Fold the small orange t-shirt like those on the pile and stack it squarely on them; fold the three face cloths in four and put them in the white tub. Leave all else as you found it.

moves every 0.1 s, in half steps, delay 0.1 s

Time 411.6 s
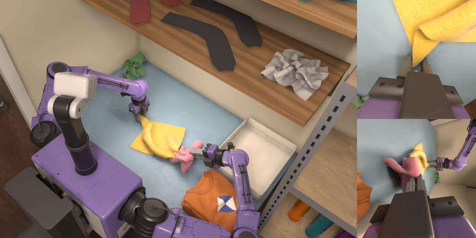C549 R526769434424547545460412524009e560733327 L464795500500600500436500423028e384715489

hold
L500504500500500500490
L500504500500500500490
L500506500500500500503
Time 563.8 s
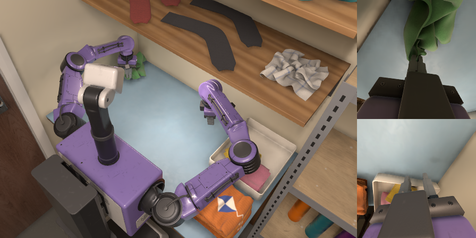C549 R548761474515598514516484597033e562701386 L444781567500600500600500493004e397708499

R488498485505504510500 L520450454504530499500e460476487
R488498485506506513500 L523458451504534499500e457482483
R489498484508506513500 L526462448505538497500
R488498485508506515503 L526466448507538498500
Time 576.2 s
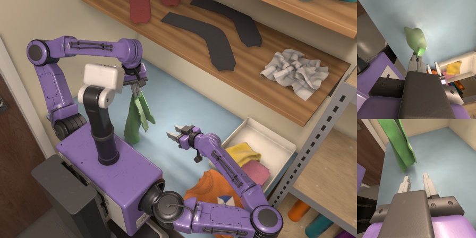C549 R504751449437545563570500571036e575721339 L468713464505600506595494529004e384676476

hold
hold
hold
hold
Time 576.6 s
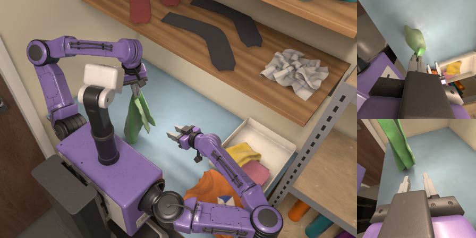C549 R504751449437545563570500571036e575721339 L468713464505600506595494529004e384676476

hold
hold
hold
hold
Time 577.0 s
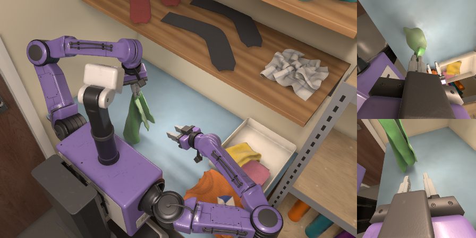C549 R504751449437545563570500571036e575721339 L468713464505600506595494529004e384676476

hold
hold
hold
hold
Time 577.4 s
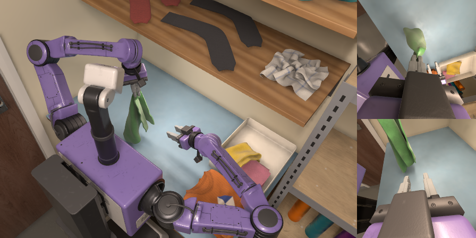C549 R504751449437545563570500571036e575721339 L468713464505600506595494529004e384676476

hold
hold
hold
hold
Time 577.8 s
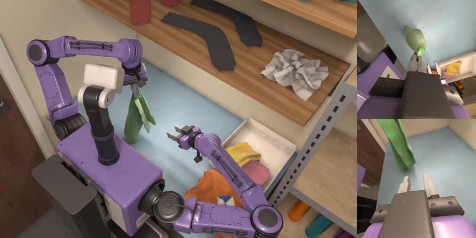C549 R504751449437545563570500571036e575721339 L468713464505600506595494529004e384676476

hold
hold
hold
hold
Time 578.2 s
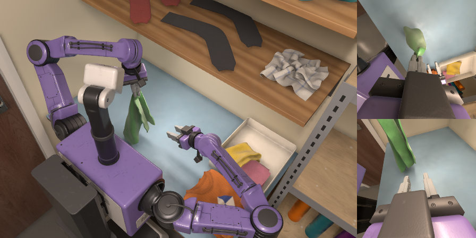C549 R504751449437545563570500571036e575721339 L468713464505600506595494529004e384676476

hold
hold
hold
hold
hold
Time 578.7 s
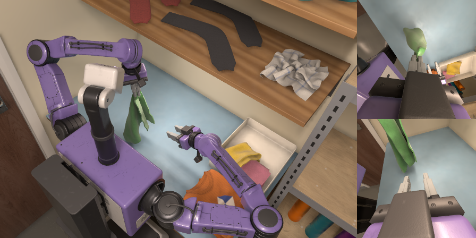C549 R504751449437545563570500571036e575721339 L468713464505600506595494529004e384676476

hold
hold
hold
hold
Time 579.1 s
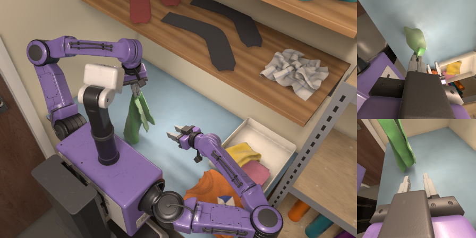C549 R504751449437545563570500571036e575721339 L468713464505600506595494529004e384676476

hold
hold
hold
hold
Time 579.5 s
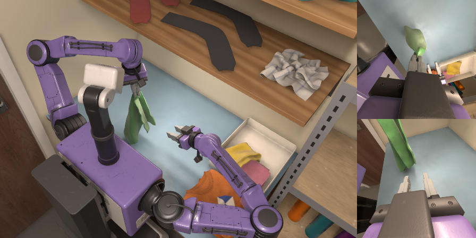C549 R504751449437545563570500571036e575721339 L468713464505600506595494529004e384676476

hold
hold
hold
hold
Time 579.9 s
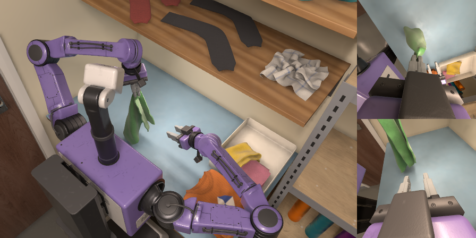C549 R504751449437545563570500571036e575721339 L468713464505600506595494529004e384676476

hold
hold
hold
R496500505
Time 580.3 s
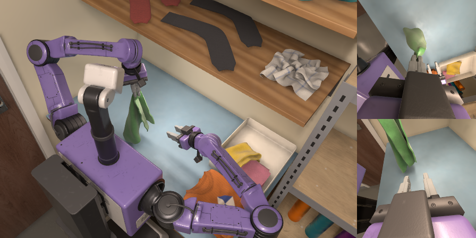C549 R504751449437545563570500571036e575721339 L468713464505600506595494529004e384676476

R490502511501498503497
R477508524504494506500
R466512537508492509500
R457516547509490511500
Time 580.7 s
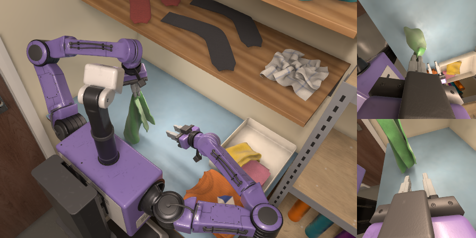C549 R502752451435544562569500572033e576721344 L468713464505600506595494529004e384676476

R451518553511488512500
R448518554513486513500
R447518552513486513500
R451518547509490511500
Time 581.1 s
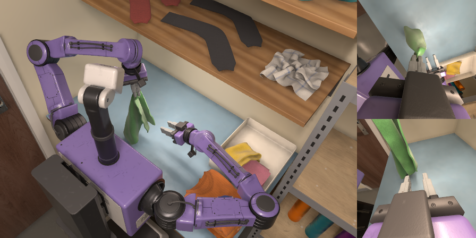C549 R494754459428536559564500577033e576728356 L468713464505600506595494529004e384675476

R452518543
R453518539503498503500
R454516535
R458516532
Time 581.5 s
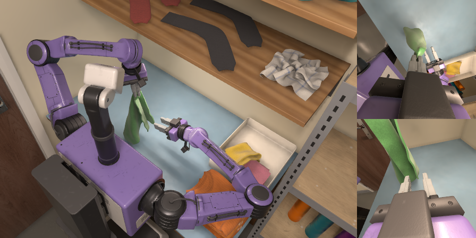C549 R487757466425531558561501579033e575731366 L468713464505600506595494529004e384675476

R461516529
R466516525
R472514520
R480510516
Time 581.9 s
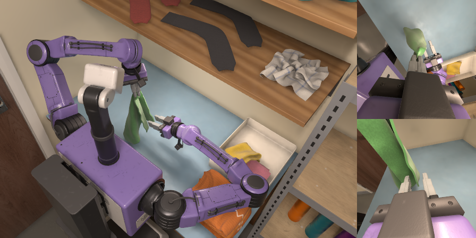C549 R480760471425531558561500579033e573729374 L468713464505600506595494529004e384675476

R486506510
R492502506
hold
hold
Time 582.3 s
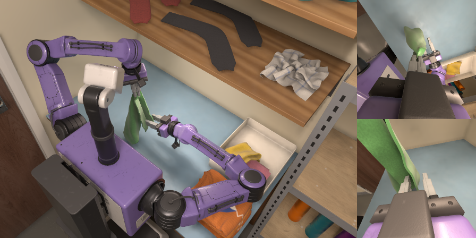C549 R478761472425531558561500579033e572729376 L468713464505600506595494529004e384676476

hold
hold
hold
hold
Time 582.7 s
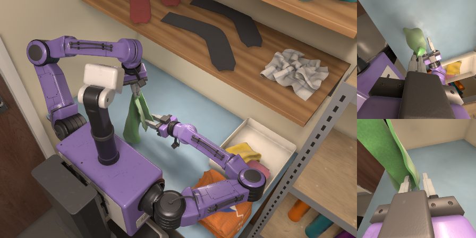C549 R478761472425531558561500579033e572729377 L468713464505600506595494529004e384676476

hold
hold
hold
hold
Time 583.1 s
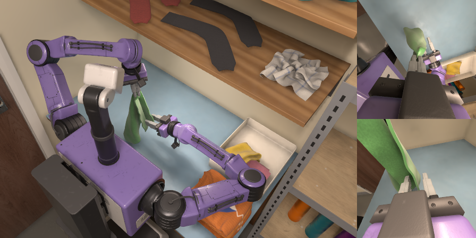C549 R478761472425531558561500579033e572729376 L468713464505600506595494529004e384676476

hold
hold
hold
R500500500500500500487
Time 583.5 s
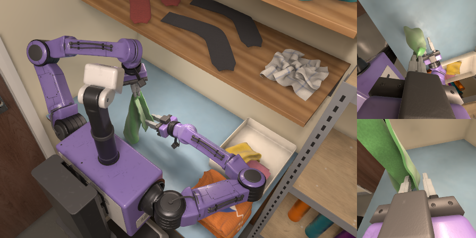C549 R478761472425531558561500579033e572729376 L468713464505600506595494529004e384676476

hold
hold
hold
R500500500500500500489
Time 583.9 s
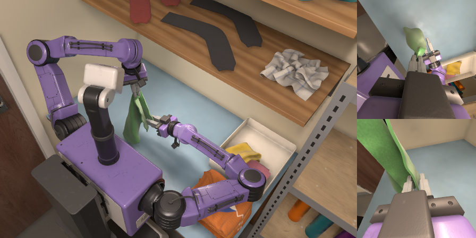C549 R478761472425531558561500579020e572729377 L468713464505600506595494529004e384676476

hold
R500500500500500500497
hold
R500500500500500500493
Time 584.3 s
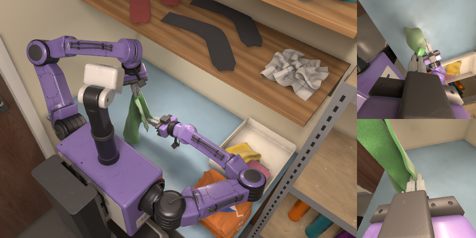C549 R478761472425531558561500579007e572729377 L468713464505600506595494529004e384676476

hold
hold
hold
hold
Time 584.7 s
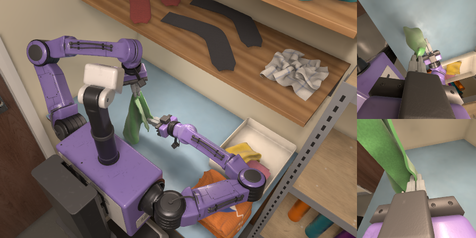C549 R478761472425531558561500579006e572729377 L468713464505600506595494529004e384676476

hold
hold
hold
hold
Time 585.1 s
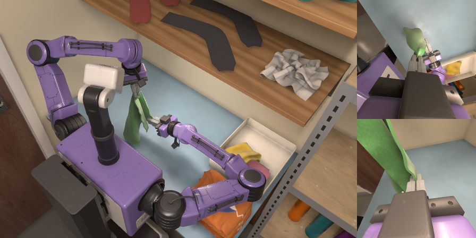C549 R478761472425531558561500579006e572729377 L468713464505600506595494529004e384676476

hold
hold
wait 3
R504500495 L500500500500502500500
R507498492499500497500e503492492 L500500500502508501500
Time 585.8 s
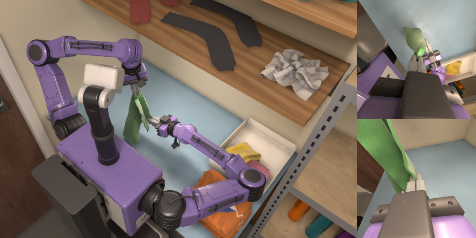C549 R478761472425531558561500579006e572729376 L468713464505600506595494529004e384676476

R516498484496502492500e506476483 L499500502504518499500
R522496478496502488500e507458479 L499502504506526500500
R531496470493502483500 L500504506506536500500
R534494467492502480500 L500504506508542501500
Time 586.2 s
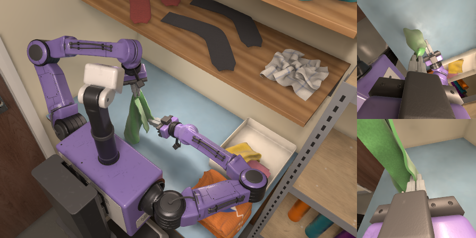C549 R481761470427535558562499579006e573724373 L468713464505600507598493520004e384677477

R537492464490502480500 L502506507510546501500e504520520
R539490465490504480500 L502506507510548501500
R539490467490504480500 L502506507510550501500
R537490466491502478500 L501506509510550501500
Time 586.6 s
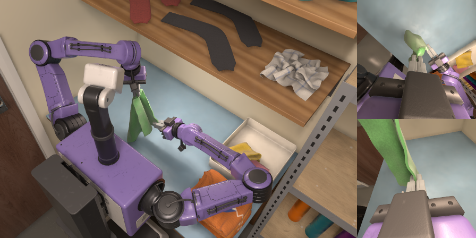C549 R487759465432545557563496578006e573713367 L468714465507599511600493495004e385679480

R534488467491502478500 L501506509511548499500
R534488469491502478500 L501506509511548499500
R533486471491504478500 L501506509511548499500
R532486473491504478500 L501506509510548501500e500524519
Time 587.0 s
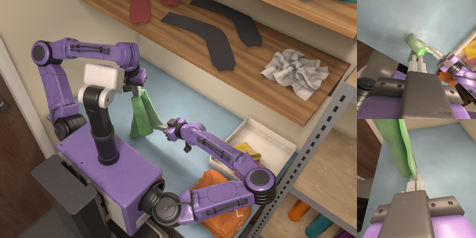C549 R492758459438556556563493577006e572704362 L468715467510598514595494468004e384682482

R530484474491504478500 L503506509512548502500e504522520
R529486476491504478500 L503506509511548504500
R528484478491504476500 L503506509513548504500
R528482478491504476500 L503508509513548504500
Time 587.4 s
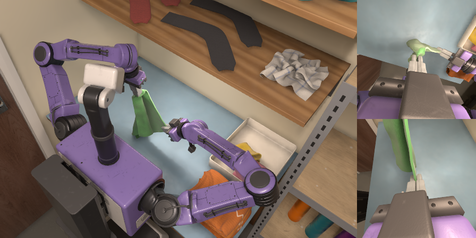C549 R497755456447565554564489576006e570697357 L468716468513598517583498445004e385686485

R527478477492504474500 L503508511515548505500
R526476479492504474500e482462479 L503508511515548505500
R525474481492504474500 L504508512515548505500
R525472481491506476500 L504506512515548505500
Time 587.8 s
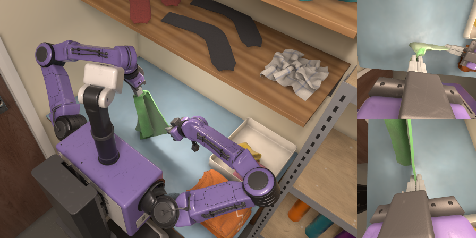C549 R501752452457574552564483575005e567690354 L469717470515597520566505425004e385688487

R525472483491506476500 L506508513515548507500e506522515
R524472485492506474500 L504508512515546507500e505524516
R522470486492504474500 L504508512515546507500
R522470486492504474500 L506508513515546505500
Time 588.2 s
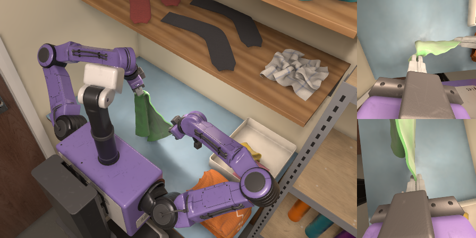C549 R505748449469581550563478574005e564684351 L470719472518596524544514411004e386692489

R521470488491504476500 L506508513515548505500
R521470488492506474500 L506510513515548505500
R518470489492506474500 L506510513516546508500
R518468491492508474500 L506510513516546510500
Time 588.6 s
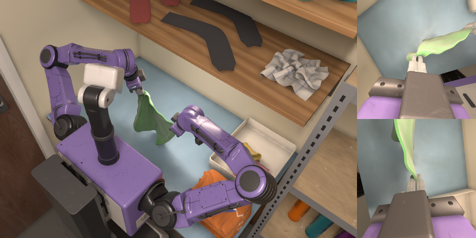C549 R508743448482586547562473574005e559678350 L471720474521594526520522404004e386695491

R517468493492508474500 L507510511518546510500e508520513
R517468493492510474500 L507510511517546512500
R517468493492510474500 L508510513517546512500
R516466495492510474500e462466506 L508510513517546512500
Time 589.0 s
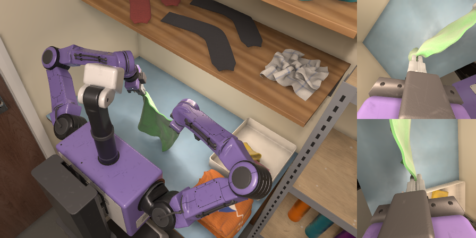C549 R511738446496590544561467572005e553672351 L472722476523593529494531405004e387698493

R516464495491510476500e471476511 L508512513518546510500
R516464497491510476500e478484516 L508512513518546510500
R515464499492510474500e484488522 L508512513518544510500
R515466499492508474500e484488524 L508512513518544510500
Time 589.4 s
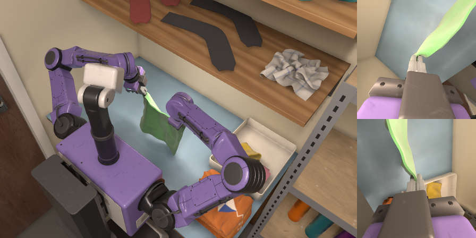C549 R514733446510591539560463570005e549669352 L473723478525591532469539413004e388701495

R515466501493508477500e480486521 L509512511516542510500
R510470501494508479500e475482517 L507510511514538509500
R508474501495506484500e480486515 L506508508510530508500
R506482500496504488500e487492513 L504506506507520504500
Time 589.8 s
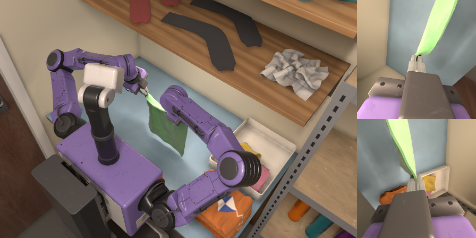C549 R516728446524591535558458569005e546666355 L474725480527590533449543426004e388704496

Re495498509
R502496501 L502502501502506501500
hold
hold
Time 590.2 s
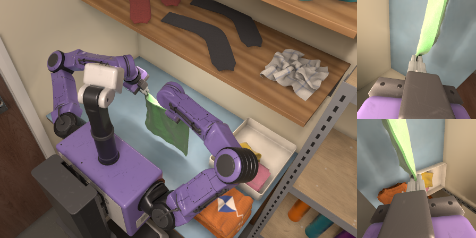C549 R517726446527590534558457569005e545666356 L475726481528590534443544430004e388705496

hold
hold
hold
hold
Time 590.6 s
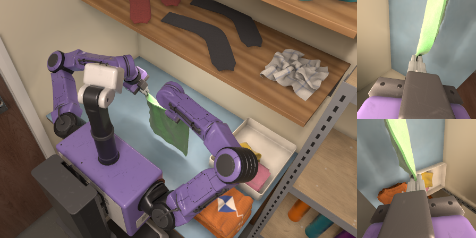C549 R516726446528590534558457569005e545666357 L475726480528590533443544431004e388705496

hold
hold
hold
hold
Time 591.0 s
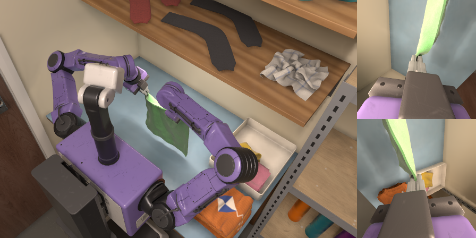C549 R516726446527590534558457569005e545666357 L475726480528590533443544431004e388705496

hold
hold
hold
hold
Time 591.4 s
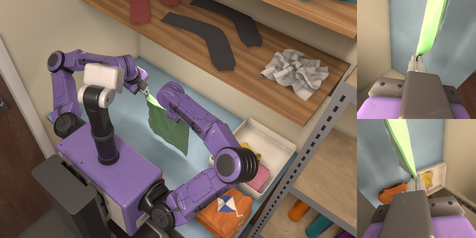C549 R516726446527590534558457569005e545666357 L475726480528590533443544431004e388705496

hold
hold
hold
hold
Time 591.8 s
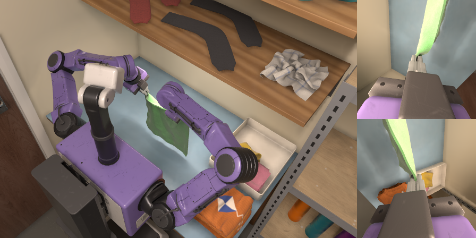C549 R516726446527590534558457569005e545666357 L475726480528590533443544431004e388705496

R502504501 L501504503
R505510504501500498500 L504508506502500501500
R512520508503500497500 L506518513
R518528515 L513528519503500499500
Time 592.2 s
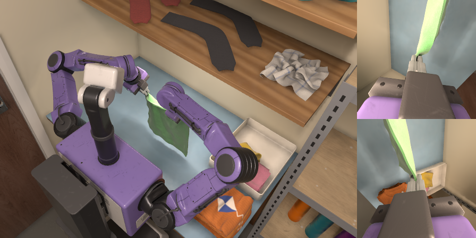C549 R517727446528590534558456569005e545666357 L475727481528590534443544431004e388706496

R523536520503500497500 L518534527503500499500
R527538528 L525538532
R532536536 L530536537
R535534541e518520534 L533534541e519530513
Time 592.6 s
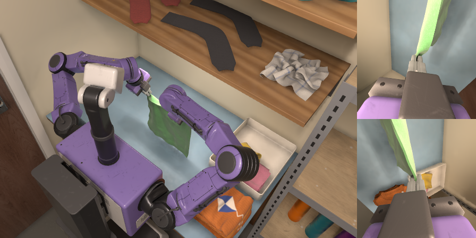C549 R520732450529589535557455569005e547668360 L478732485528589535443545431004e389709498

R538532544e520522536 L536534544
R538532544e518522535 L536534544
R537534542500500500500e516522535 L536534544
R535536541499500502500 L535536541500500500500
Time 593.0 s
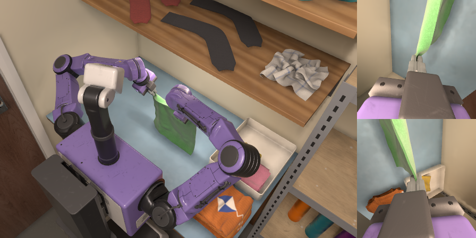C549 R526737457529589535557455569005e550671366 L483737492528589535443545431004e393714499

R533538539497500501500 L533536541499500502500
R533538539497500503500 L532540538497500503500
R533540539497500503500 L532540538497500503500
R533540539497500503500 L532542538497500503500
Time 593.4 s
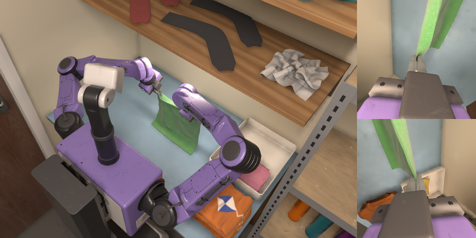C549 R531743463528590533558457569005e551675372 L489743498527590534442543431004e396717500

R532542536497500503500 L532542538497500503500
R532542536497500503500 L532542538495500503500
R532542536497500503500e514534534 L530542535495500503500e526528504
R532544536494500504500 L530544537494500504500
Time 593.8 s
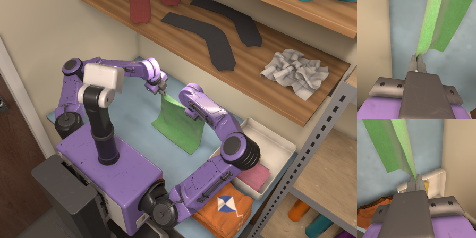C549 R536750469526591531558459570005e553679377 L494750504525592531442540429004e400720501

R530544535494500504500 L530544535494500504500
R530544535494500504500 L530544535496500505500
R527542532496500505500 L527542532497500503500
R524536529496500505500 L524538529497500503500
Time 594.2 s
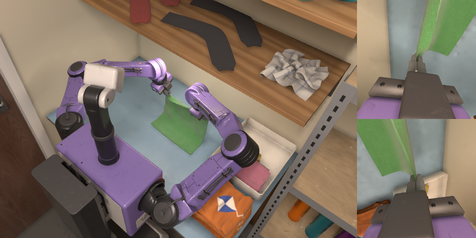C549 R541757475524593528560463571005e554684383 L498757510523593528441536428004e405724502

R518528523 L518530521
R512520515 L511520516497500501500
R508510509 L508510509
L503504503
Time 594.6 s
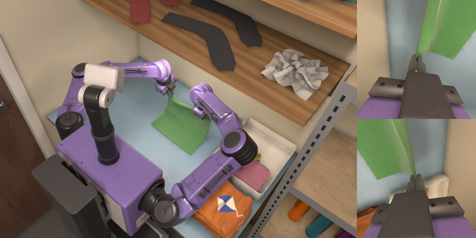C549 R544761478522594527560465572005e555687386 L501761514522594527440534428004e407725502

hold
hold
R497504497 L497502497
R492508491501500498500 L494506494503500499500
R485514482503500497500e505498491 L489514488503500497500
